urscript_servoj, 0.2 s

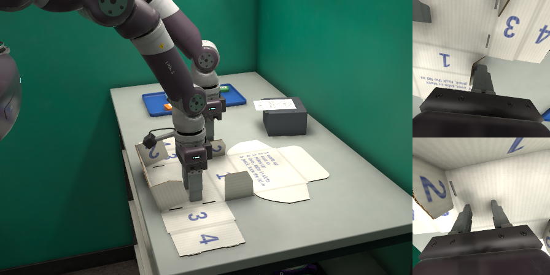R joints -18 58 37 57 0 28 16, 483 -53 15, -1 0 -100, -3 100 0, 45. L joints -10 70 13 57 0 41 12, 562 100 57, -1 1 -100, -3 100 1, 0. Torso joints 820. Base. Camera 291 -958 585, 22 88 -43, 96 -26 -4
servoj([-0.3091, 1.0043, 0.6535, 0.9972, 0.0030, 0.4941, 0.2798]) # right
rq_move(133) # right
servoj([-0.1766, 1.2200, 0.2286, 0.9883, -0.0087, 0.7123, 0.2105]) # left
rq_move(255) # left
set_torso([0.820])
set_base([0.000, 0.000, 0.0000])

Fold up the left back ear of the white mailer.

servoj([-0.3089, 1.0426, 0.6452, 0.9715, 0.0021, 0.4934, 0.2777]) # right
rq_move(131) # right
servoj([-0.2178, 1.3073, 0.2018, 0.9097, -0.0018, 0.7306, 0.2470]) # left
set_base([0.000, 0.000, -0.0001])
